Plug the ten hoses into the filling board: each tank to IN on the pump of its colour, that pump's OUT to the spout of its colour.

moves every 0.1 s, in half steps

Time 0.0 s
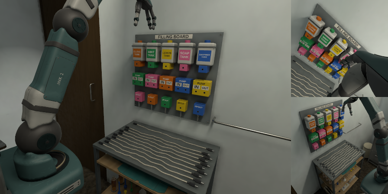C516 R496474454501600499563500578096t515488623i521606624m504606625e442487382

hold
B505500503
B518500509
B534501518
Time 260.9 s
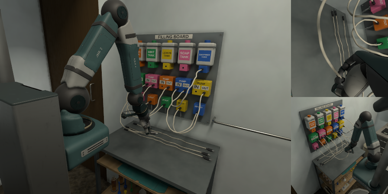C516 R507609442535589470513527595000t518535606i520551608m506545562e470472413

R494394478480470498500t502515492i503486491
R496394479480470496500t502516491i503485490
R498394479483470494500
R502392482485470493500
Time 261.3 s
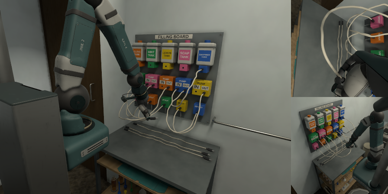C516 R506587438545583468493539592000t518535606i519551607m506545562e451461395

R505392487488472491500
R512392492492476488500
R517392498497478487500
R520394500494480489500
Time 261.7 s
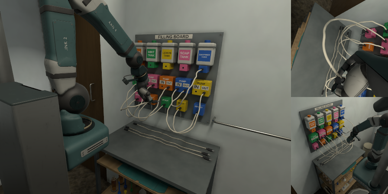C516 R508564437557577473481544588000t518535606i519551607m506545562e434459380

R522394503492480490500
R522394503489480494500
R522394503489482496500
R524394503489482496500
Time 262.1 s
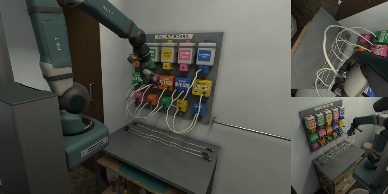C516 R512542438564573477471551581000t518535606i519551607m506545562e427460373

R525396505491480494500
R531402517491478492500
R538412531492476490500
R551436550494474489500
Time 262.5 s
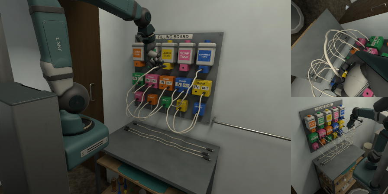C516 R518523442571569483463557573000t518535606i519551607m506545562e428459374

R561460568497474485500
R567482580497476487500
R566496584495480493500
R565508588490482500500
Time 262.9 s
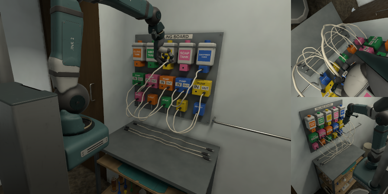C516 R533518460578563493454563563000t518535606i519551607m506545562e441459386

R563518587486484507500
R563532585483488511500
R563542579483492513500
R553542567485496513500
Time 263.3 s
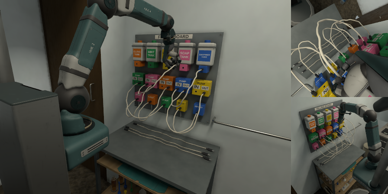C516 R545524475573568492445565552000t518535606i519551607m506545562e460465405

R542534554489498512500
R522520529494500507500
R508506510
Rt501512494i502488493
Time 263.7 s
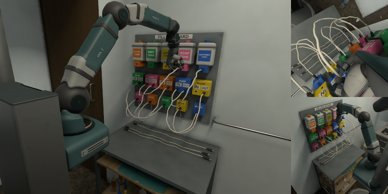C516 R550529483569571488441565548000t518535606i519551607m506545562e470473415

Rt501508496i502492495
Ri501492496
R500500500t501508497
hold
